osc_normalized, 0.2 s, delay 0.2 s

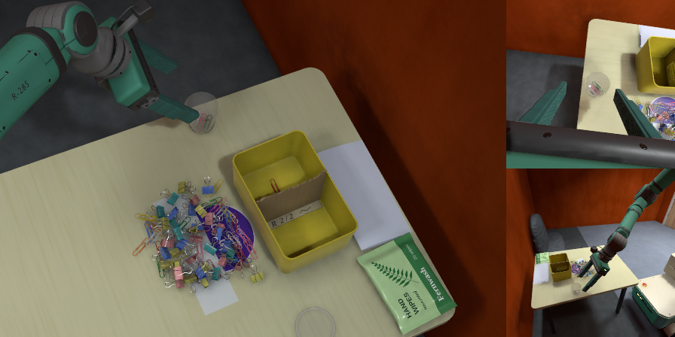R 626 -19 99, 57 -2 -82, -4 -100 0, 88. Camera 371 -685 1224, 24 39 -89, 91 -41 7

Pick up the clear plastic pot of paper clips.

[0.043, -0.049, -0.089, 0.000, 0.000, -0.013, -0.32]
